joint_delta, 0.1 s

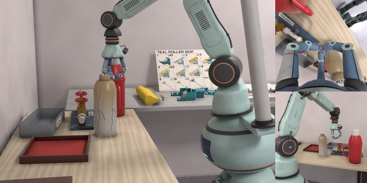R joints 24 11 101 5 60 -137, 405 -181 989, -1 0 -100, -35 94 0, 12, tips 0 -15 132, 12 6 132, -12 6 132. Torso joints 201. Base. Camera 373 1413 1227, -5 -98 -18, -100 5 0

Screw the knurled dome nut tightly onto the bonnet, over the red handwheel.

R490577401499516471488t500505497i492494494m508496495
